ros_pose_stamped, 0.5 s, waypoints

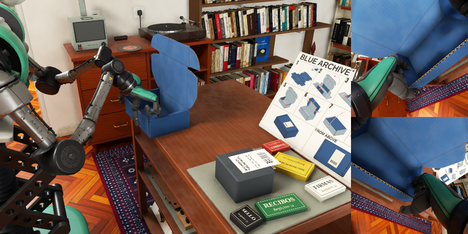R 498 -101 788, -3 -21 -98, 100 -6 -2, 44, tips 15 7 125, 15 87 126, 6 43 74, -10 40 66, -22 39 60. L 501 104 790, -3 21 -98, -100 -1 3, 43, tips 15 -7 124, 15 -87 126, 6 -43 74, -10 -40 66, -21 -39 60. Base. Camera 188 -1024 1298, 37 81 -46, 91 -42 -2
right_pose: {position: {x: 0.4978, y: -0.1006, z: 0.7884}, orientation: {x: 0.721, y: 0.684, z: -0.085, w: 0.065}}
right_gripper: {position: 0.0435}
right_thumb: {thumb_x: 0.0154, thumb_y: 0.0065, thumb_z: 0.1249}
right_index: {index_x: 0.0153, index_y: 0.0869, index_z: 0.1257}
right_middle: {middle_x: 0.0062, middle_y: 0.0432, middle_z: 0.0744}
right_ring: {ring_x: -0.0097, ring_y: 0.0402, ring_z: 0.0657}
right_little: {little_x: -0.0217, little_y: 0.0390, little_z: 0.0595}
left_pose: {position: {x: 0.5013, y: 0.1036, z: 0.7903}, orientation: {x: -0.704, y: 0.702, z: 0.085, w: 0.064}}
left_gripper: {position: 0.0434}
left_thumb: {thumb_x: 0.0146, thumb_y: -0.0069, thumb_z: 0.1241}
left_index: {index_x: 0.0153, index_y: -0.0872, index_z: 0.1256}
left_middle: {middle_x: 0.0061, middle_y: -0.0434, middle_z: 0.0744}
left_ring: {ring_x: -0.0098, ring_y: -0.0400, ring_z: 0.0663}
left_little: {little_x: -0.0214, little_y: -0.0389, little_z: 0.0595}
base: {forward: 0.0000, left: 0.0000, turn_left: 0.000}

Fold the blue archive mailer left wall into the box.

right_pose: {position: {x: 0.4978, y: -0.1003, z: 0.7883}, orientation: {x: 0.721, y: 0.685, z: -0.086, w: 0.065}}
right_gripper: {position: 0.0433}
right_thumb: {thumb_x: 0.0154, thumb_y: 0.0073, thumb_z: 0.1240}
right_index: {index_x: 0.0150, index_y: 0.0870, index_z: 0.1259}
right_middle: {middle_x: 0.0063, middle_y: 0.0427, middle_z: 0.0748}
right_ring: {ring_x: -0.0102, ring_y: 0.0402, ring_z: 0.0658}
right_little: {little_x: -0.0210, little_y: 0.0391, little_z: 0.0596}
left_pose: {position: {x: 0.5011, y: 0.1036, z: 0.7900}, orientation: {x: -0.705, y: 0.701, z: 0.085, w: 0.064}}
left_gripper: {position: 0.0433}
left_thumb: {thumb_x: 0.0146, thumb_y: -0.0071, thumb_z: 0.1242}
left_index: {index_x: 0.0152, index_y: -0.0878, index_z: 0.1252}
left_middle: {middle_x: 0.0061, middle_y: -0.0435, middle_z: 0.0743}
left_ring: {ring_x: -0.0099, ring_y: -0.0400, ring_z: 0.0654}
left_little: {little_x: -0.0212, little_y: -0.0389, little_z: 0.0597}
base: {forward: 0.0054, left: -0.0010, turn_left: 0.000}
